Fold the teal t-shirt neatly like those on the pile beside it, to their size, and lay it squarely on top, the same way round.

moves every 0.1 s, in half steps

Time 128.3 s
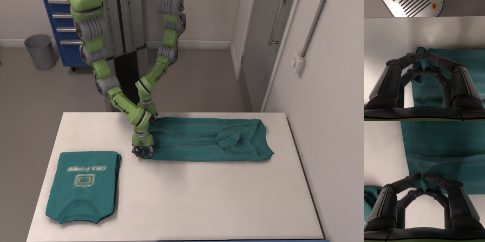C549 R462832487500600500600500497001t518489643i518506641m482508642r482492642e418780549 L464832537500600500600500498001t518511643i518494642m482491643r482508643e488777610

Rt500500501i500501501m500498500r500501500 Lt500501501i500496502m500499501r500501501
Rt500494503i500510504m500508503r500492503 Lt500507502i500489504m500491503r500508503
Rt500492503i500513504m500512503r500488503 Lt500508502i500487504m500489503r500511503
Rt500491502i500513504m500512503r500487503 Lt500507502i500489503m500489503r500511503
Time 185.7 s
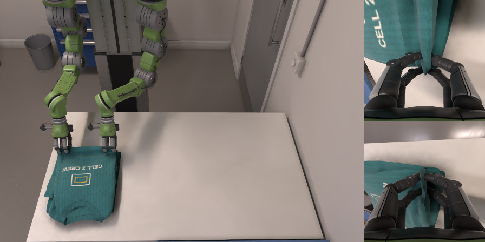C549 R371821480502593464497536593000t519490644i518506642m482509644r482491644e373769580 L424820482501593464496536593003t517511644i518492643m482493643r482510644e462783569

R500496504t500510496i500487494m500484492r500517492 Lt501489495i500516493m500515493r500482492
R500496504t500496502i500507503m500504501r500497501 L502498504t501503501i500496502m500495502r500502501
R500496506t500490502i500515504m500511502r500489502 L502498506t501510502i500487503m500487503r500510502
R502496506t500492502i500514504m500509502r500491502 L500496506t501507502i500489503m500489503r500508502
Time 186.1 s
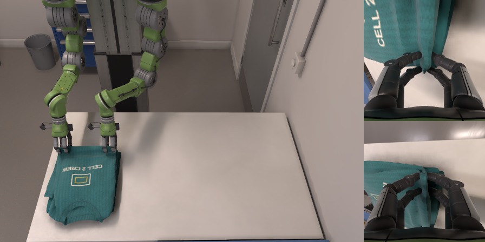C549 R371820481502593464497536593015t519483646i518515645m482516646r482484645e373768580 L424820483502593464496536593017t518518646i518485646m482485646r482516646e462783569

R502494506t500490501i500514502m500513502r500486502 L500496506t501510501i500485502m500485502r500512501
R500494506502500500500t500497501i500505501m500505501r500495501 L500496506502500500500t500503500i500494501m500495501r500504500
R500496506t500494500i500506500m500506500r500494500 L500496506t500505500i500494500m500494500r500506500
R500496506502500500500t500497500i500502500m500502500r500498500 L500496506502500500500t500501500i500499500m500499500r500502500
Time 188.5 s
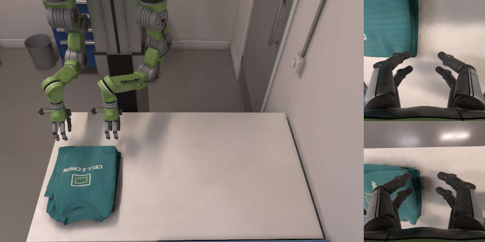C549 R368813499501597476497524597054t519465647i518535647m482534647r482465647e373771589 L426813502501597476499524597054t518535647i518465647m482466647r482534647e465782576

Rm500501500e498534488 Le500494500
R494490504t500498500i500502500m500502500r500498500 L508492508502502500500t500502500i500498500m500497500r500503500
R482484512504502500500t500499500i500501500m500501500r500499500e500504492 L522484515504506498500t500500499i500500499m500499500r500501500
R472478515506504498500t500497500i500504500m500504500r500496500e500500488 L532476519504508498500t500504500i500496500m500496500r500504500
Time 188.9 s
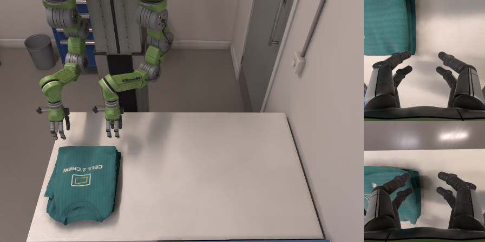C549 R366811500501597477498523597056t519464647i518536647m482536647r482465647e373775587 L428811503501597477501523597055t518536647i518465647m482464647r482536647e466780577

R468476513506504500500t499500500i500501500m500501500r500499500e500494488 L538474521504508498500t500501500i500499500m500499500r500500499e508492510
R464476509506504500500t500496500i500504500m500505500r500495500 L540474519506510498500t500505500i500495500m500495500r500505500
R462478509506504500500t500499500i500500499m500501500r500499500 L542474515506510498500t500501500i500499500m500499500r500501500
R460478507506504500500t500495500i500505500m500505500r500495500 L546474513506510496500t500505500i500495500m500495500r500505500
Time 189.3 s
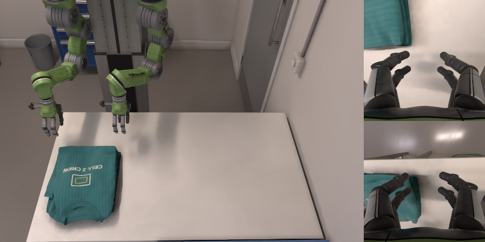C549 R357806502501598481501519598061t518461647i518538646m482539647r482461647e373774584 L437805507500598481509519598062t518539647i518461647m482461647r482539647e469778580

R458476507506504500500t500499500i500501500m500501500r500499500 L546476513506510496500t500501500i500499500m500499500r500501500
R458476505504504500500t500495500i500506500m500505500r500495500 L548476513504510496500t500505500i500494500m500495500r500506500
R458478503504504500500t500499500i500501500m500501500r500499500 L548476513504512498500t500501500i500499500m500499500r500501500
R460478501504504500500t500495500i500505500m500505500r500494500 L546476511504512498500t500505500i500494500m500494500r500506500
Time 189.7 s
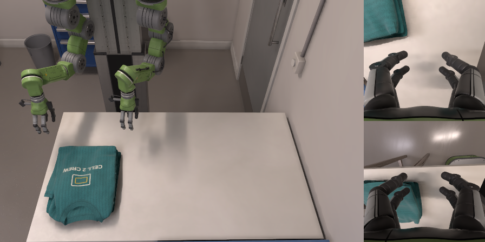C549 R349802503501599484504516599069t518458647i518542647m482542647r482458647e372770580 L446800509500599484516516597070t518543647i518458647m482458647r482542647e471774583

R460478501504506500500t500499500i500501500m500501500r500499500 L544478509506510498500t500501500i500499500m500499500r500501500
R462482501504506500500t500495500i500506500m500506500r500494500 L544480507504510496500t500505500i500494500m500494500r500505500
R464484501504504500500t500499500i500501500m500501500r500499500 L542482507504510496500t500501500i500499500m500499500r500501500
R466484501504502502500t500494500i500506500m500506500r500494500 L538482507504508498500t500505500i500495500m500494500r500506500
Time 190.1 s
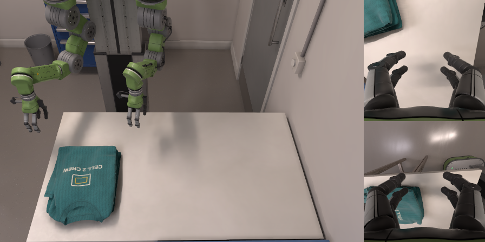C549 R340798503501599488508512599076t518454647i518546647m482546647r482454647e370766576 L456796511500599487525512596077t518547647i518454647m482454647r482546647e472769586

R470484499502502502500t500499500i500501500m500501500r500499500 L534484507504508498500t500501500i500499500m500499500r500501500
R474486499502504500500t500495500i500506500m500506500r500495500 L530486505502508498500t500505500i500494500m500495500r500506500
R478488499t500499500i500501500m500501500r500499500 L524488505t500501500i500499500m500499500r500501500
R484492500502502500500t500495500i500505500m500505500r500495500 L518492504500504500500t500505500i500494500m500494500r500506500
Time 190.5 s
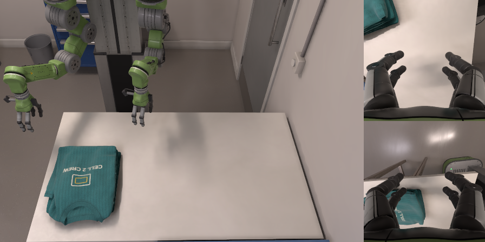C549 R335795503501599489509511599084t518450647i518550647m482550647r482450647e367763573 L462793512500599489529511595085t518551647i518450647m482450647r482550647e472765587

R490496502i500504500r500496500 L512494502i500496500r500504500
R496496502 L508496502
Re504490506 L504498502502500498500e502470510
R500498502
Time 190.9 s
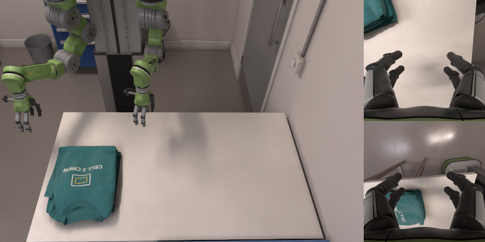C549 R334795503501599490510510599091t518446647i518554647m482553647r482447647e367762572 L463793512501600490530509595092t518554647i518446647m482446647r482554647e472762588

hold
hold
hold
hold
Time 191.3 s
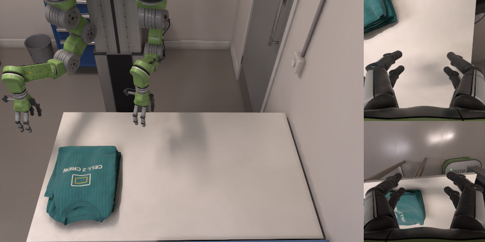C549 R334795503501599490510510599092t518446647i518554647m482553647r482446647e367762572 L463793512501599490530509595092t518554647i518446647m482446647r482554647e472761588

hold
hold
hold
hold
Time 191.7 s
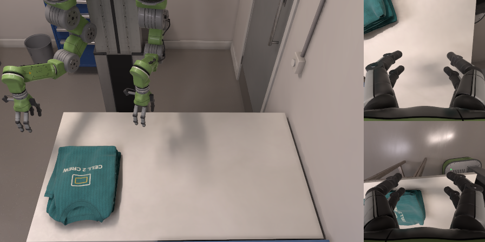C549 R334795503501599490510510599092t518446647i518554647m482553647r482446647e367762572 L463792512501599490530509595092t518554647i518446647m482446647r482554647e472761588

hold
hold
hold
hold
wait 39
done
